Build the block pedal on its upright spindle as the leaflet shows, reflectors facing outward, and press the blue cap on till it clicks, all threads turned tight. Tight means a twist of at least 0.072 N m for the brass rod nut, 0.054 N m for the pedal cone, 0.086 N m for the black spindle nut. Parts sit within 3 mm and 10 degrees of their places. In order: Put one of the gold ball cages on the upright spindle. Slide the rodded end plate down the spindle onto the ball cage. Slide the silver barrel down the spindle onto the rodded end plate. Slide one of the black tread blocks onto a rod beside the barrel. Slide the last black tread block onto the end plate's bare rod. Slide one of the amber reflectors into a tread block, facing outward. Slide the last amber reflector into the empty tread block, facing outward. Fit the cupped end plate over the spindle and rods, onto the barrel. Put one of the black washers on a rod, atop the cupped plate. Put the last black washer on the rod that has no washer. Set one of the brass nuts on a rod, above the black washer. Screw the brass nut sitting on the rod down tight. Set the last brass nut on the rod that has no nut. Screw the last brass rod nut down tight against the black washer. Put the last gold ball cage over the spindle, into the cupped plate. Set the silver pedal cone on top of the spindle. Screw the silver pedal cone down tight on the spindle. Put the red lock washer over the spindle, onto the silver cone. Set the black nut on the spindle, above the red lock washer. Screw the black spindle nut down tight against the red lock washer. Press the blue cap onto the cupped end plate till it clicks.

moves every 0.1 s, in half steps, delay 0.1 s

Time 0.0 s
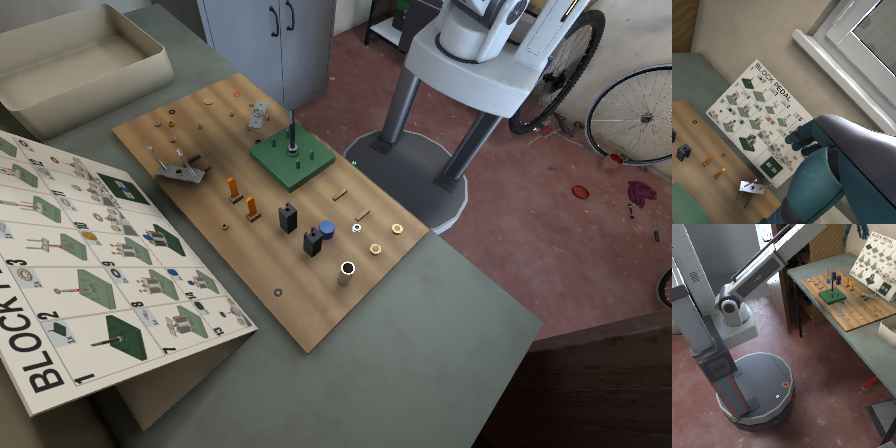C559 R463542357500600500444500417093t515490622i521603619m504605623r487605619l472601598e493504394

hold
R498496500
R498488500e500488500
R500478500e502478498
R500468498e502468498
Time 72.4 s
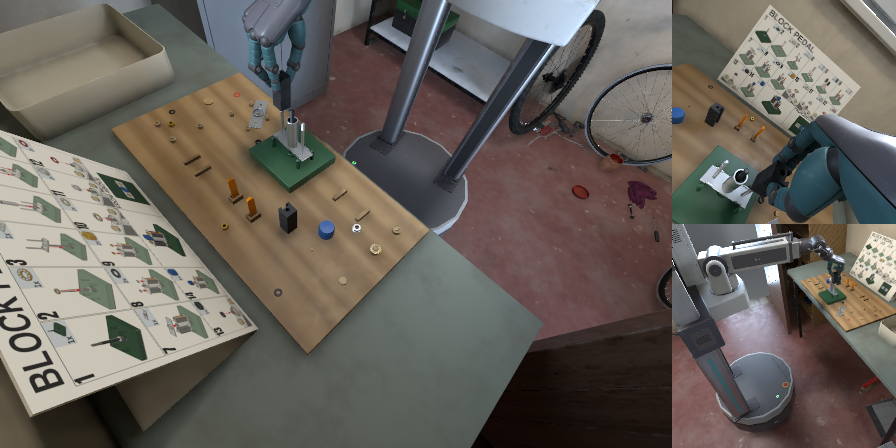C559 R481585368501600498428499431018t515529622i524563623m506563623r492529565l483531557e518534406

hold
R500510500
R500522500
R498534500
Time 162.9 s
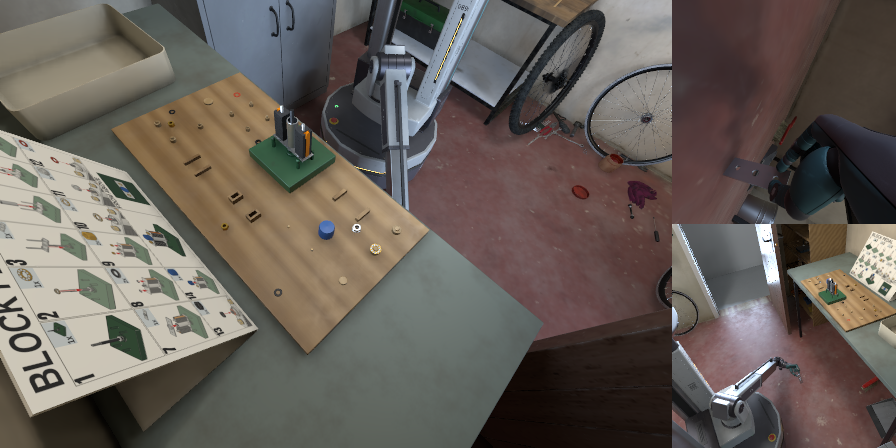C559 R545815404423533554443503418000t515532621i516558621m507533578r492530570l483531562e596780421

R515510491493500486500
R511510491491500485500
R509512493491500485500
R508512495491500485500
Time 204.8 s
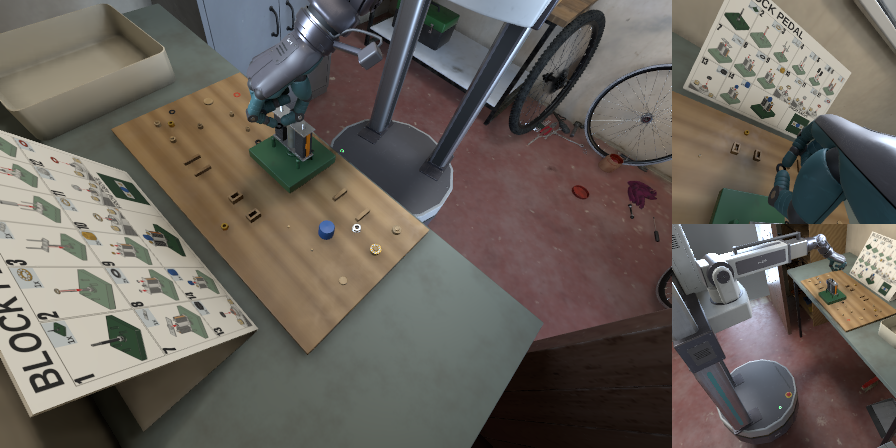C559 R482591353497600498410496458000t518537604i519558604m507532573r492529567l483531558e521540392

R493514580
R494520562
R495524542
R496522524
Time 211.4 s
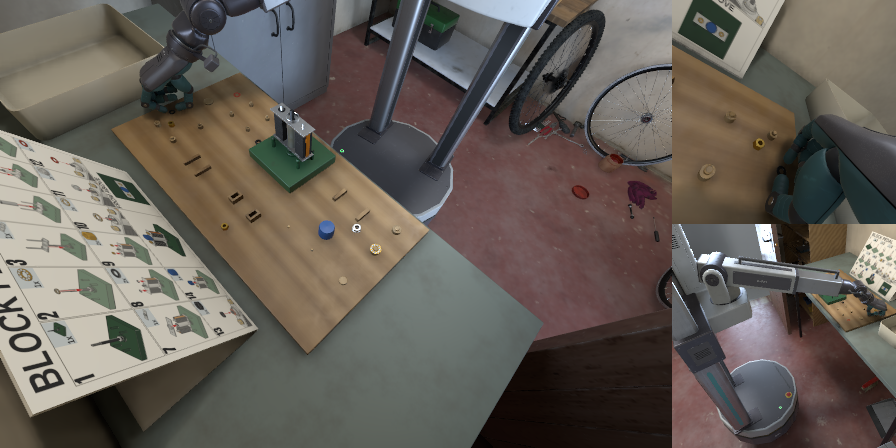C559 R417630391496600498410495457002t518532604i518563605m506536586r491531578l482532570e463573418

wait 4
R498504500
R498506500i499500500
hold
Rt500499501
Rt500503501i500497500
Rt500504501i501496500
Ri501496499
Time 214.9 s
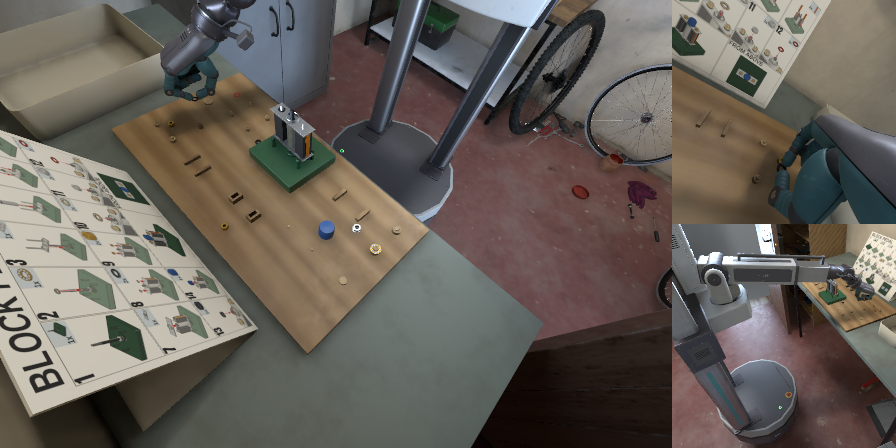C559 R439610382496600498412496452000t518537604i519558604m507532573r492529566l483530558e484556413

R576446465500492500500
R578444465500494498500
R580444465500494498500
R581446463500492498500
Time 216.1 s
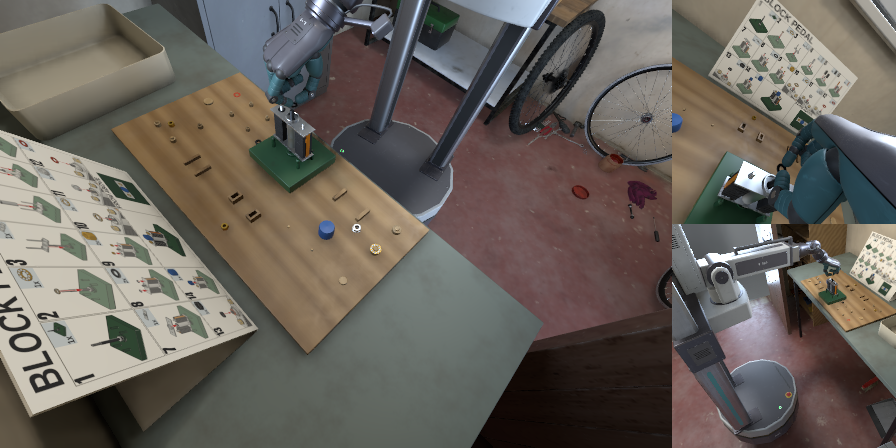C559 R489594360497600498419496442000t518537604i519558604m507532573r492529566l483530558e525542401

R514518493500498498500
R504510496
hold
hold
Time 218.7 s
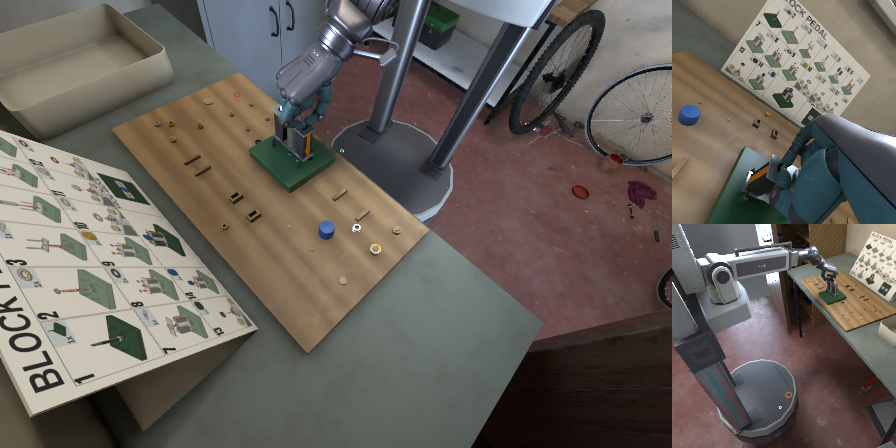C559 R492601358495600498419495441000t517537603i519558604m507532573r492529566l483530558e527548399

Rr500500499
Rt500498500i500502501r500500499
Rt500498500
Rt500498500i500503500m500501505r500500503l500500502
Rt500498501i499502500m500502509r499501505l500501505
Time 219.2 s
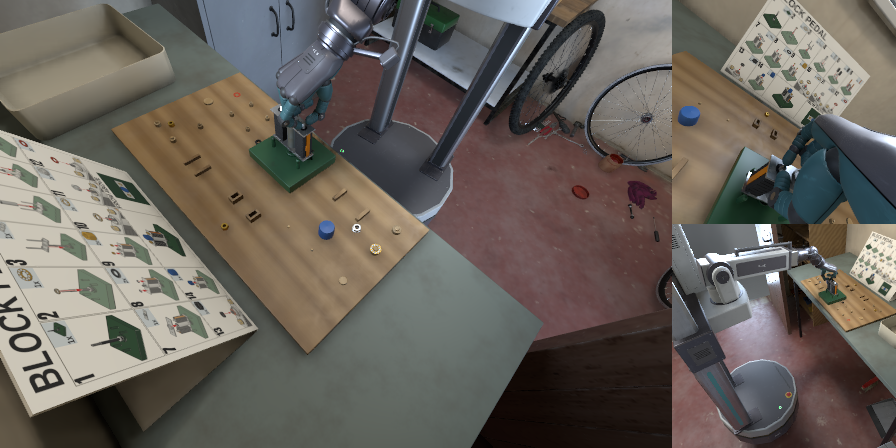C559 R492601358495600498419495441000t518535603i519560605m507532573r492529566l483530559e527548399

R498498498r499501505l500500505
R498488498500502500500t500497501i499503501m499503508l500501508
R494478496500504500500t500497500m499501505r500501503
R487474485500508500500i500502500m500501503r500501503l500501505
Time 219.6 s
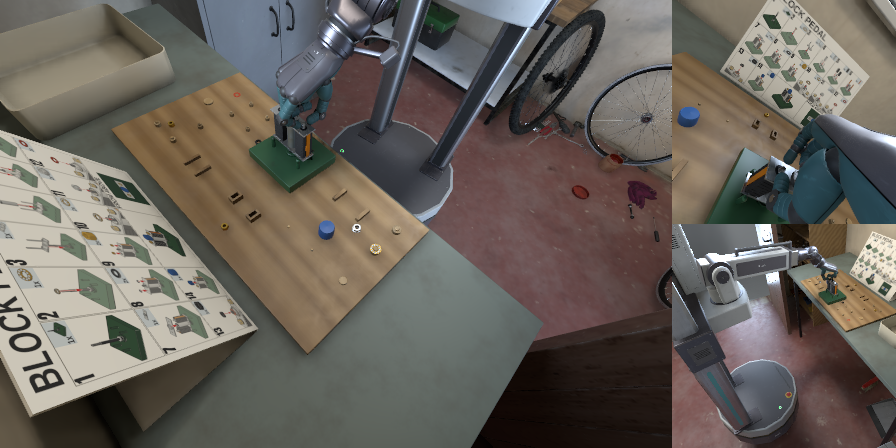C559 R491599358495600498419495442001t518533604i518563605m506535583r492530572l482531565e527546399

R476474472500514498500m500501503r500501503l500502504
R463482459500520498500r500501503l500501502
R453490449500526500500l500501502
R451506445500532500500r500500502l500500502
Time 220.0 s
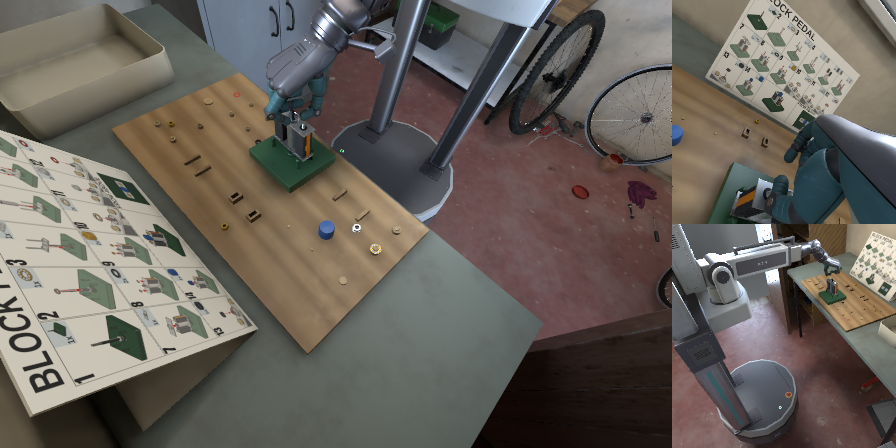C559 R486595352496600498413496452004t518531604i518565605m506536586r492531577l482532569e523543388

R451520445500534500500
R455532449500534498500
R461538453500534498500
R463542456500536500500
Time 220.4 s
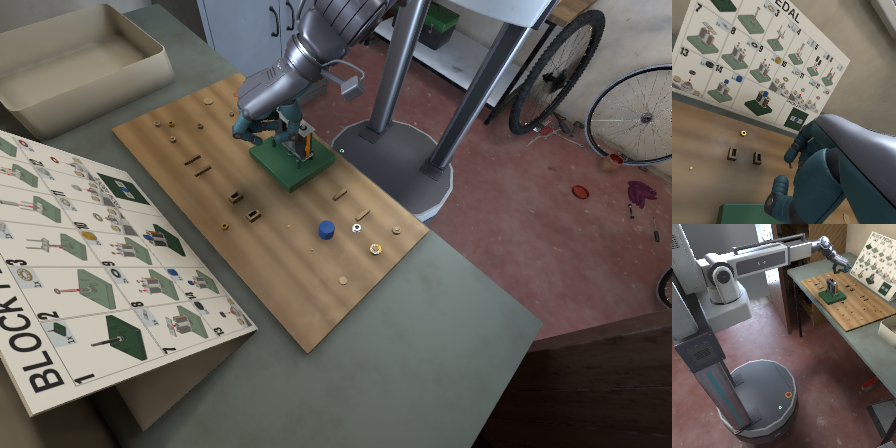C559 R476600341497600499403497475004t518531604i518565605m506536587r492531578l482532571e516548370

R463544457500536500500
R461546457500534500500
R461546457500534500500
R461548455500534500500
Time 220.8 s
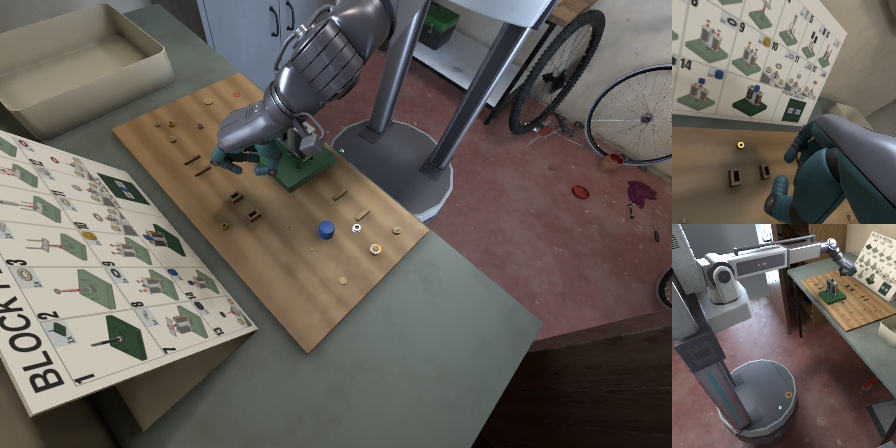C559 R468609331497600500400497501004t518531604i518565605m506536587r492531578l482532571e509557354

R461548455500532500500
R465548460500528498500
R470546466498524498500
R481536479498516500500
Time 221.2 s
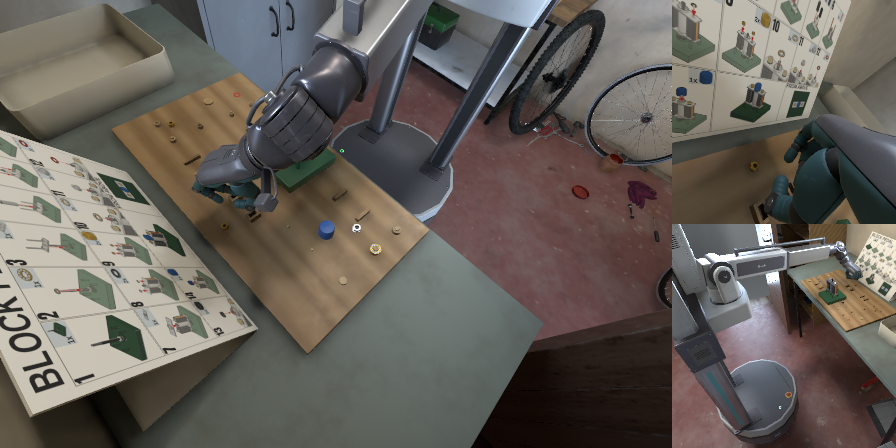C559 R461620323498600501403498523004t518531604i518565605m506536587r492531578l482532571e501566339

R489528489500510500500
R494516496
hold
hold
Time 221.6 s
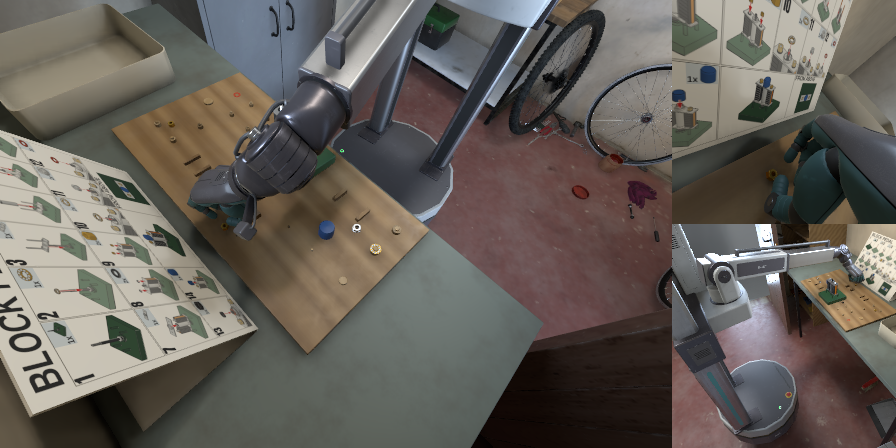C559 R459624320499600501405498530004t518531604i518565605m506536587r492531578l482532571e499569336

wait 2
R500508500
R500518500500498502500
R500522498
R500518498
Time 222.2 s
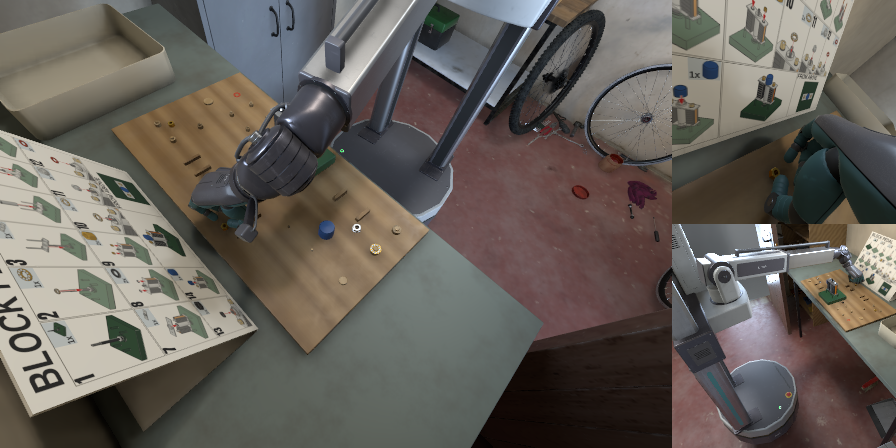C559 R459627320498600501404498529004t518531604i518565605m506536587r492531578l482532571e500572336

R498516500
R498512502
hold
R500502500
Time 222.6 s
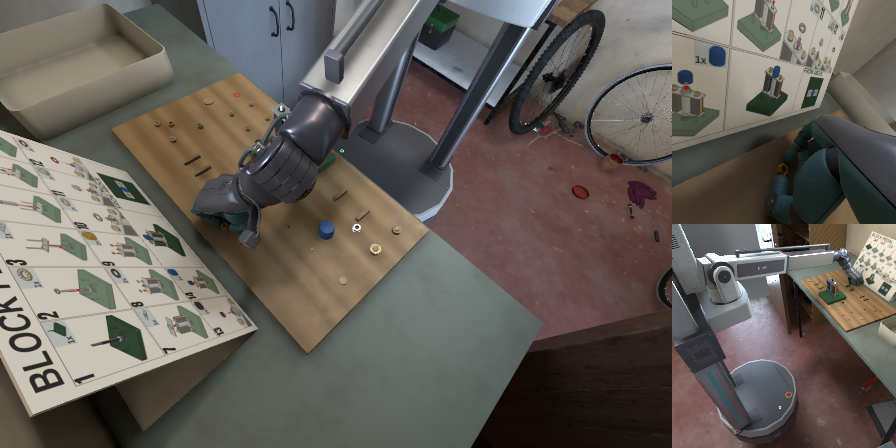C559 R459630320497600501404497529004t518531604i518565605m506536587r492531578l482532571e500574336

Rt500502500i500499500
Rt500505500i500496499
hold
Ri500496499
Ri501496500
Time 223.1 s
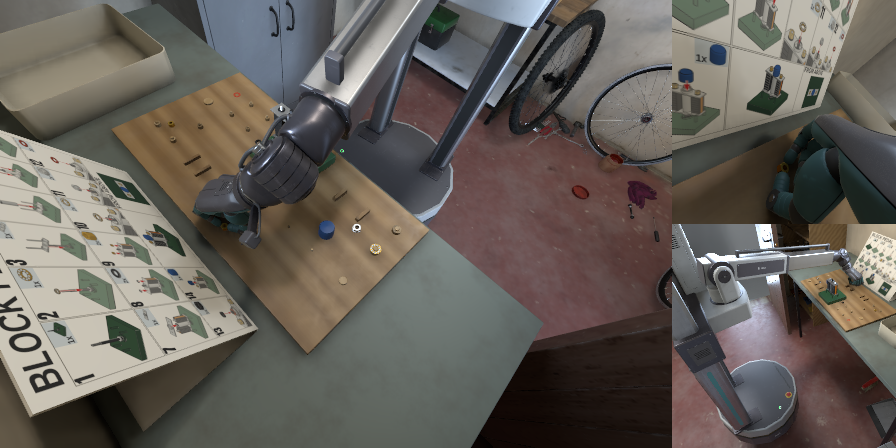C559 R459630320498600501404497529000t518535604i519561604m506536587r492531578l482532571e500574336

Ri501496500
Rt500499500i500499500m500500499r500500498l501500499
Rt500499499m500499497r500499496l501500497
Rt500502499i500498499m500498496
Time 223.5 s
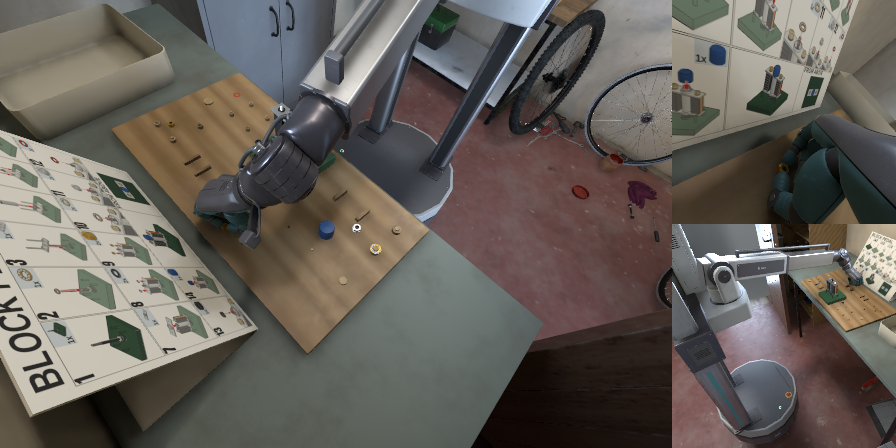C559 R459630320498600501404497529000t518534604i519560604m506536586r492531577l482532569e500574336

Rm500498496r500499496l501500497
Rm500499496r500499496l501500497
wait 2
R498496500
R498490502500498500500
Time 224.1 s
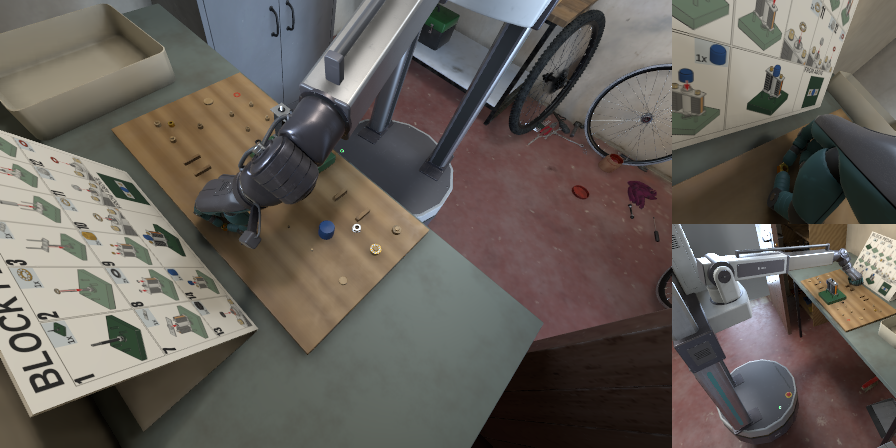C559 R459630320498600501404497529000t518535604i519559604m506534581r492530572l482532565e500574336

R500480504500494500500
R502474506500486500500
R505468514500478500500
R509464523500470500500
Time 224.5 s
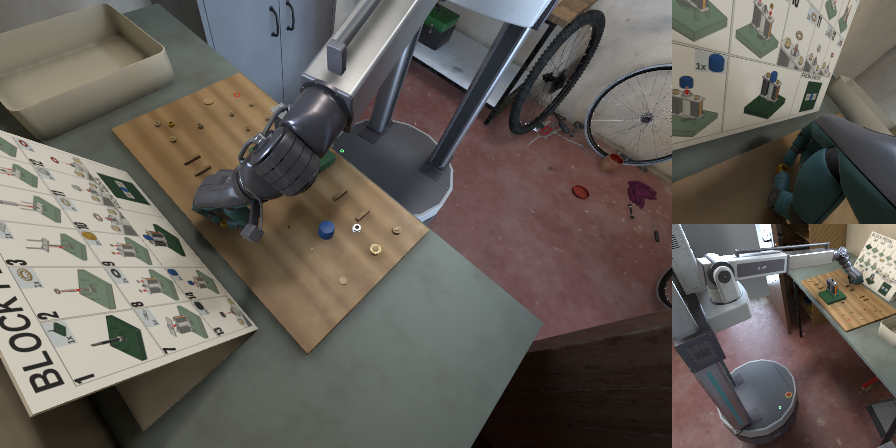C559 R459626321497600501402497522000t518535604i519559604m506534580r492530572l482532565e501569340

R512460531500460500500
R516460539500450500500
R519456547500438500500
R521452553500428500500
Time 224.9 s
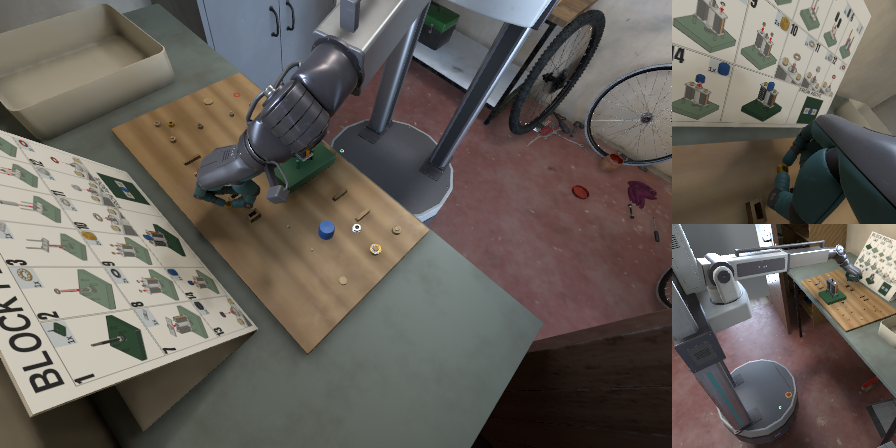C559 R463617328497600500401497490000t518535604i519559604m506534580r492530572l482532565e504561358

R520454555500424500500
R522458558498420500500
R522464560498420498500
R522466560500422498500
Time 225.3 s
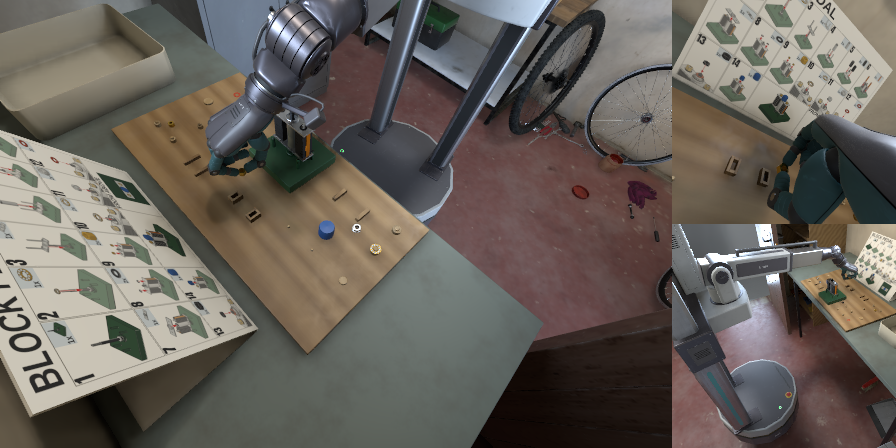C559 R468608339498600499422497438000t518535604i519559604m506534580r492530572l482532565e503553382

R522468560500420500500
R524468560500418498500
R524466564500418498500
R526466566500422498500
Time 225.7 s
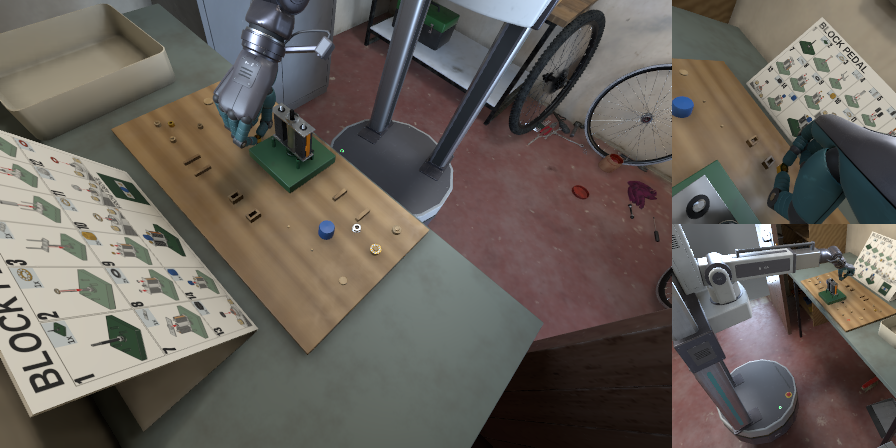C559 R473601352498600498469498405000t518535604i519559604m506534580r492530572l482532565e496547400

R526470564500430496500
R526476560500438496500
R519490545502454496500
R512504531502472496500
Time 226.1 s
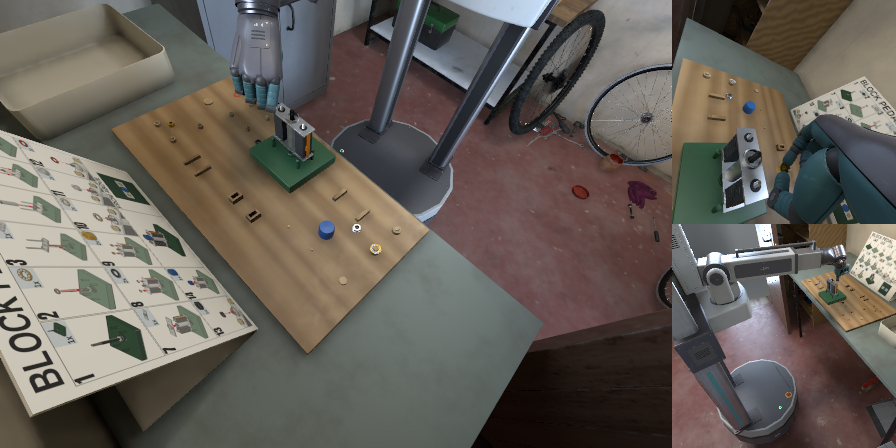C559 R479595365498600497517497401000t518535604i519559604m506534580r492530572l482532565e490543409

R505508514502486496500
hold
hold
hold
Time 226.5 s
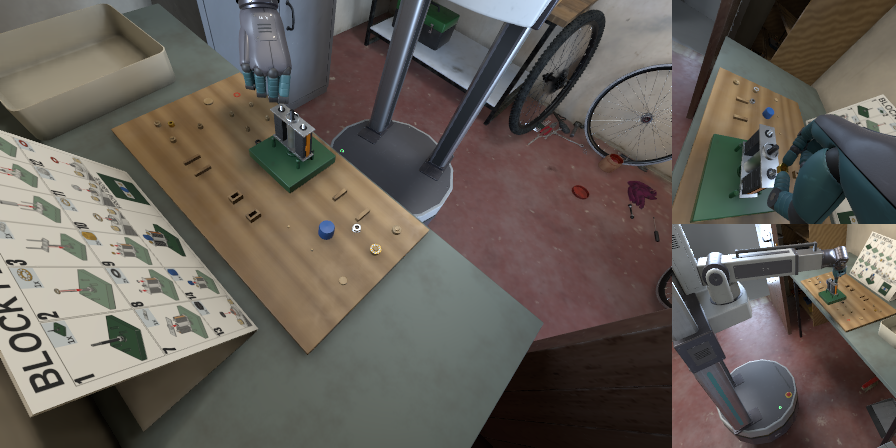C559 R480596368500600498526498403000t518535604i519559604m506534580r492530572l482532565e489544410

R500504498
R500508496
R502510496
R502510496
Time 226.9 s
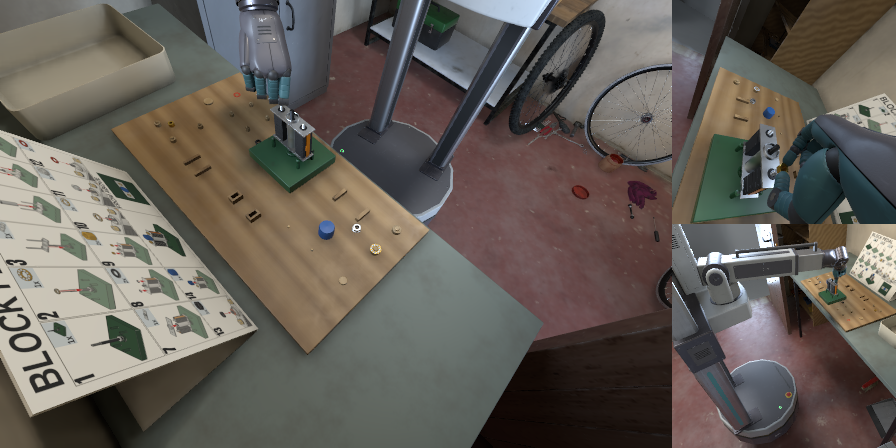C559 R480597368500600498526498403000t518535604i519559604m506534580r492530572l482532565e489545410

R500510498
R498508500
R498508500
R498508500
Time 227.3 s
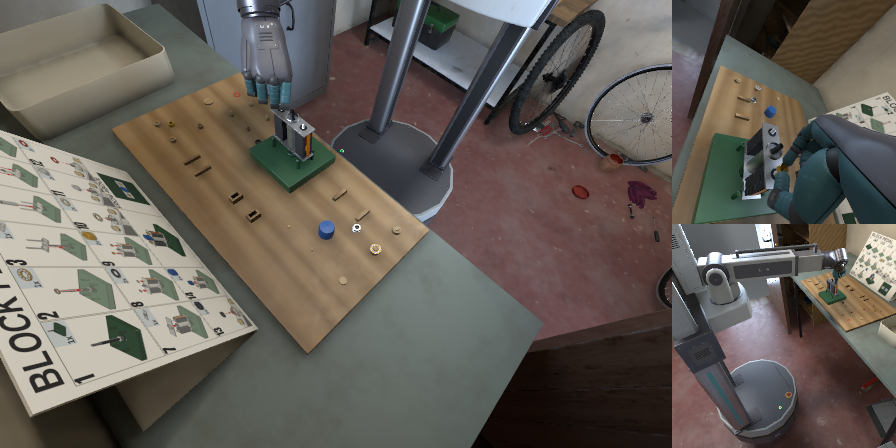C559 R480599368500600498526498403000t518535604i519559604m506534580r492530572l482532565e489546409

R500510500
R500508500
hold
hold
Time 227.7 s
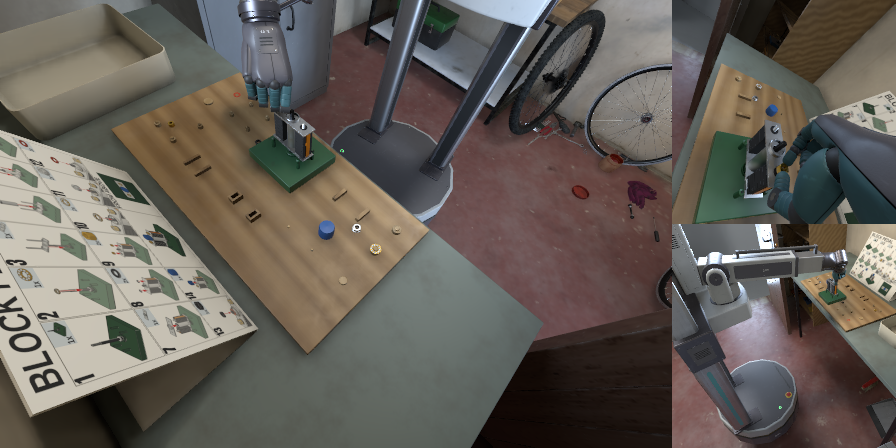C559 R480600368500600498526498403000t518535604i519559604m506534580r492530572l482532565e489547409

R498500500500506500500
R498502500502544500500t501504498i501496497r500500498
R500502502504586500500t501507497i501493496m500499497r500500496l501500498
R502500504504608500500t502508497i502492496m500499496r500499496l501500496
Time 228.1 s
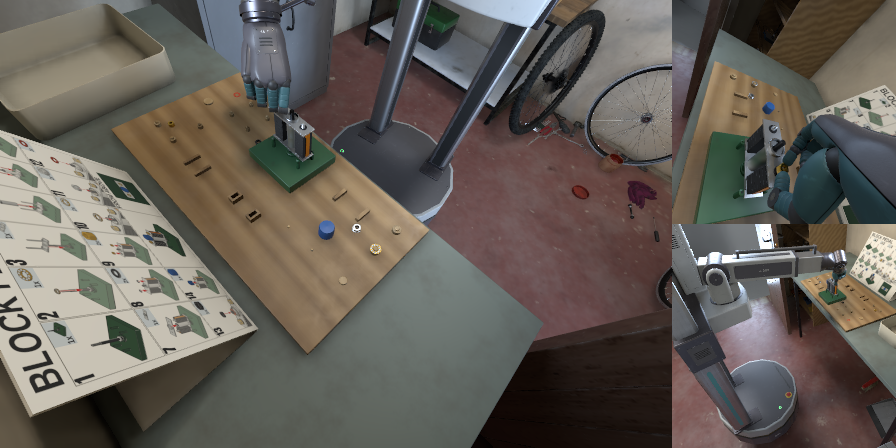C559 R480601368500600499505499400000t518536603i519559604m506534580r492530572l482532565e497547411

R502498502502610500500m500499496r500499496
R502498500500606502500t502508496i501493496m500499496r500499496l501500496
R502500498498602502500m500499496r500499496l501500497
R504500498500602502500m500499496r500500496l501500497
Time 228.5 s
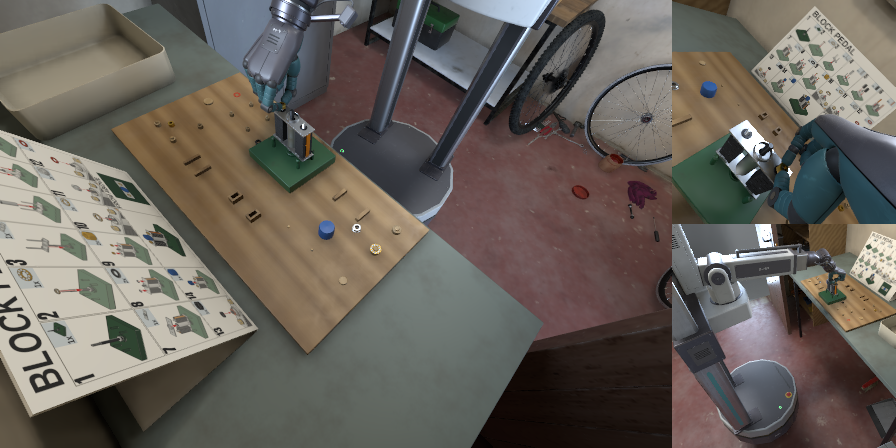C559 R481601369501600501433502426000t518536604i519558603m507533575r492529567l483531560e514546408

R502500498500604502500t501507496i501494496
R502500496502608502500t501503499i501497499m500500499r499500500l501500500
R502502496502610502500t500499500i500499500m500501502r500500502l500500502
R500500498502580504500i500501500
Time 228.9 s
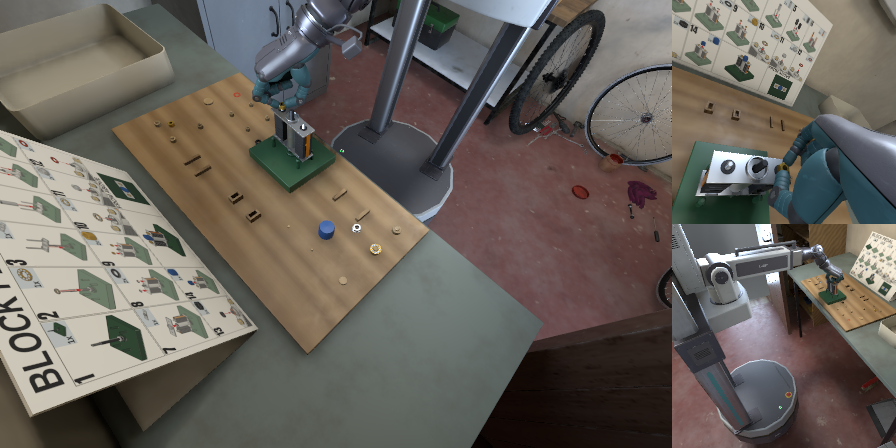C559 R481601369502600499400501493000t518537604i519559604m507532572r492529565l483531558e522547392

R498500498502536502500t500498500m500500502
Ri500501500
Rt500498500i500501500
R498500500502498500500
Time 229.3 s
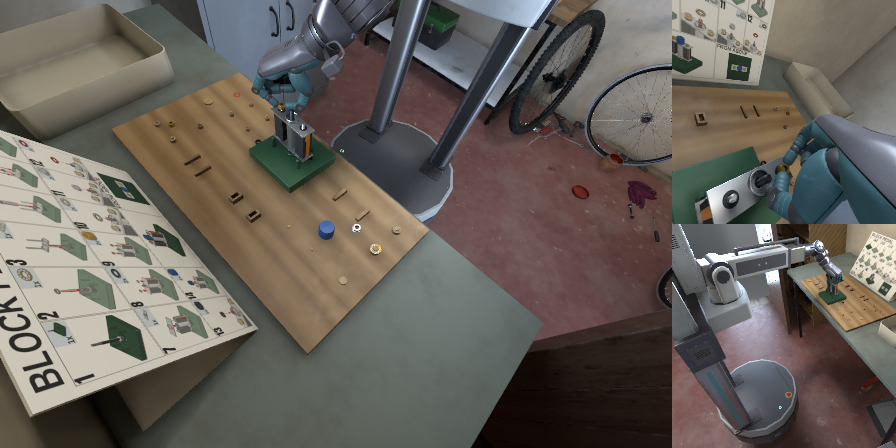C559 R481601369500600500402500519000t518534604i519560604m507533575r493529567l483531559e523547388

R498500500496466496500t500498500i499502500
R496502500489422489500t500499500i499501500
R496500502486398493500i500501500m500500501
R494498502488396501500m500501503r499500503l500500502
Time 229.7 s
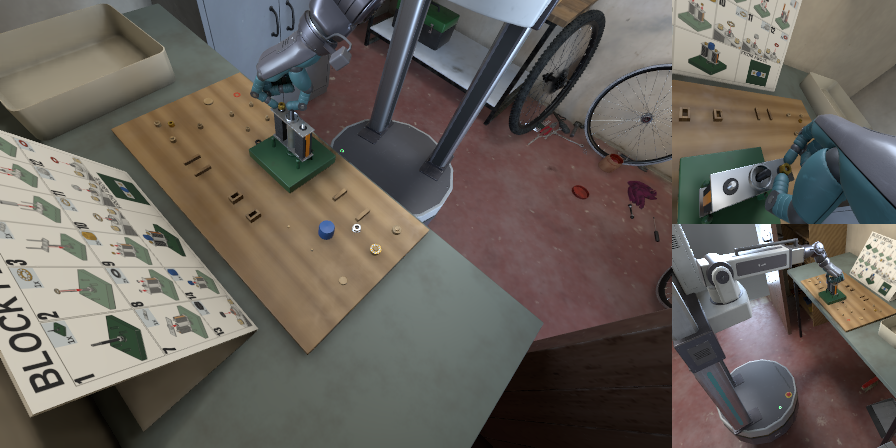C559 R482601368506600497402505482000t518533604i518562604m507533575r493529567l483531559e519546401

R494498500492398505500m500500504
R494498500492398505500m500501503l500500502
R494500500492398505500m500501503r500501503l500500502
R494500498492394505500m500502505r500502505l500501507
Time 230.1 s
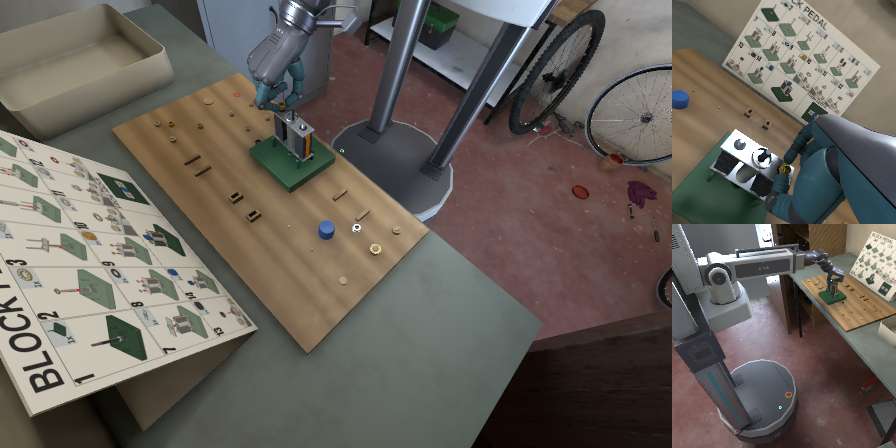C559 R481601368506600496440500420000t518533604i519562604m507533578r492529570l482531561e507547412

R496500496492386503500t500502500i500498500m500503508r500502508l500501509
R496500496492382503500t499505500i500496500
R496498496492390503500
R496498498492426501500t500502500i500499500
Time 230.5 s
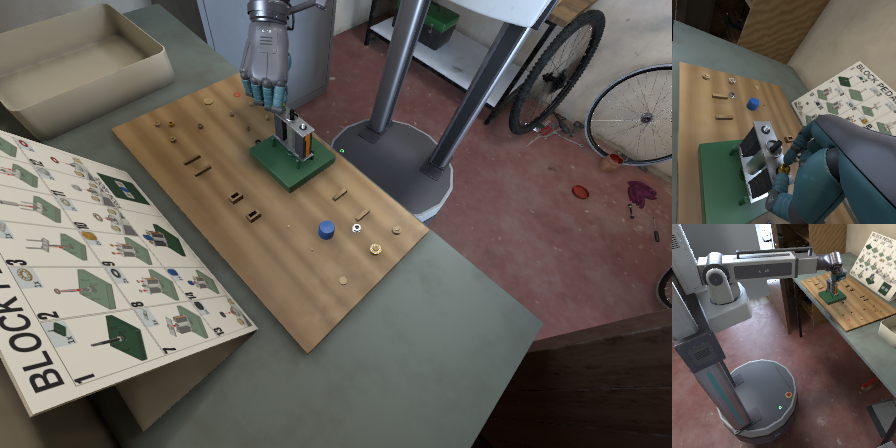C559 R481601368505600496517495402000t518535604i519561604m507536586r492531578l482532570e487549410

R498500498496472498500t501501498i501497498m500500499r500500498
R500500500502540496500t501504497i501494496m500498496r500499496l501500497
R500500502506592494500t501506496i502492495l501499496
R502500504507616492500m500498496r500499496l502499496
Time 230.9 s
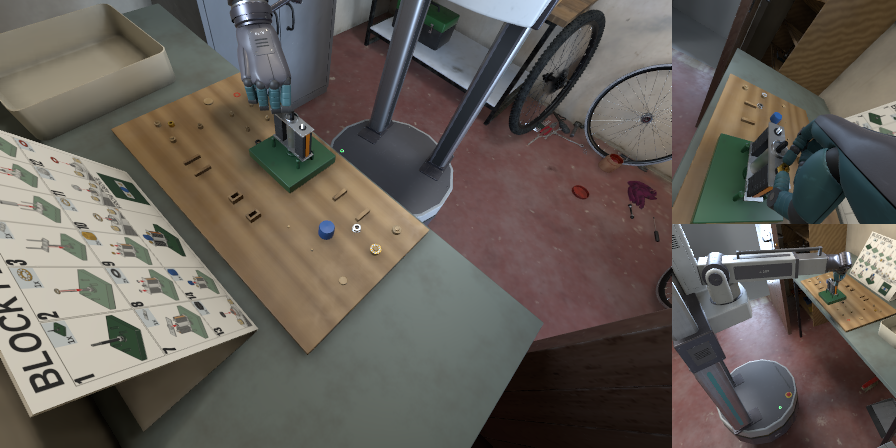C559 R480601368506600495518494402000t518536603i519559604m507535584r492531577l482532569e491549412

R500500504506618494500t501508496i502492496m500498496r500499496l502499496
R500498502506612496500i501493496m500498496r500499496l501499496
R502498500506604496500m500499496r500499496l501499496
R504498498506602496500m500499496r500499496l501499496
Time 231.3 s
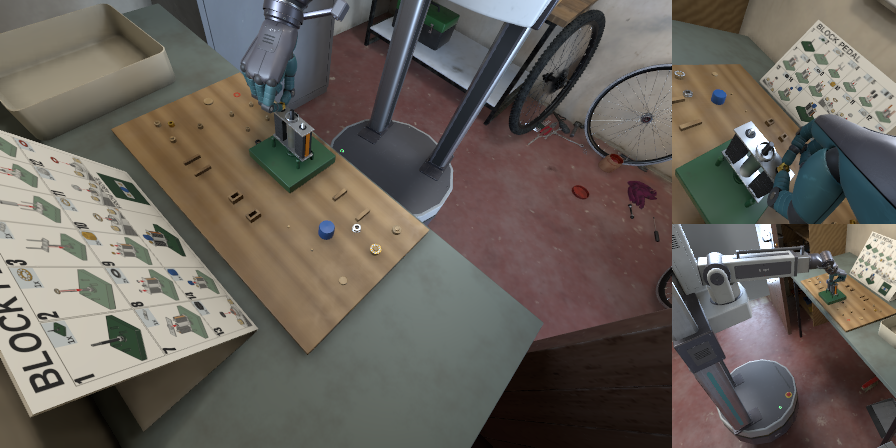C559 R481601369507600495440501420000t518536604i520558603m507533580r492529573l484530563e510547411

R502498498506602496500t501508496m500499496r500499496
R502498498506608496500t500504498i500496498m500499499r500500498l500500499
R500500498508614497500t500501500i500499500m500500502r500501502l500500502
R500498498508598499500t500499500i500501500m500501503
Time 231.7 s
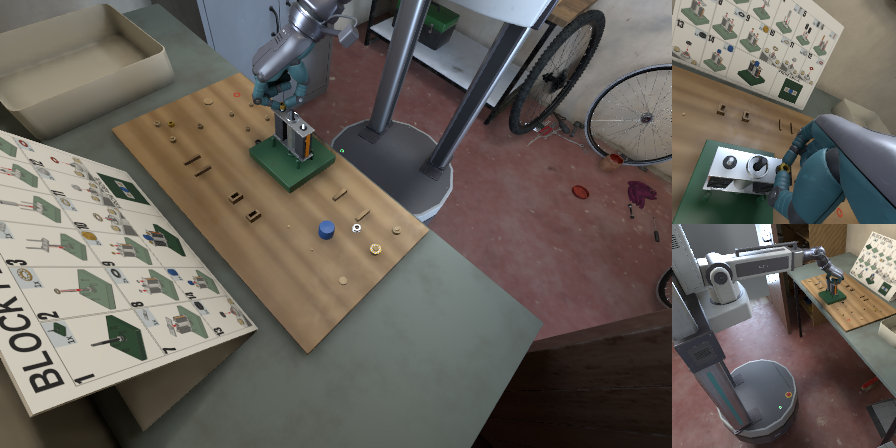C559 R482601369508600494402507484000t518536604i519559603m507532576r492529569l484530560e520546397

R498498498506554500500
Rt500498500i500501500
hold
Rt500496500i500503500
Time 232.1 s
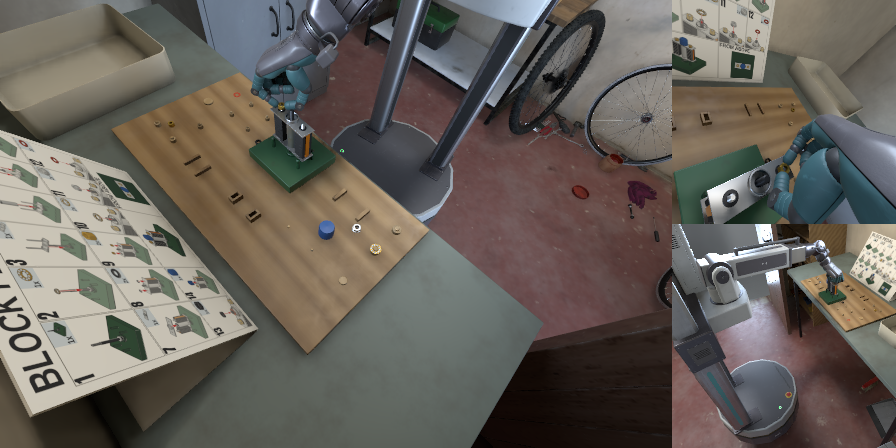C559 R482601369506600495402507519000t518535604i519561604m507533579r492530572l484530562e520545390

Rt500498499i500501500
R498502500498472500500t500499499i500501500
R498502500494426502500m500501503r500500502l500500502
R496500500492398505500t500501500m500502505r499501503l499502505
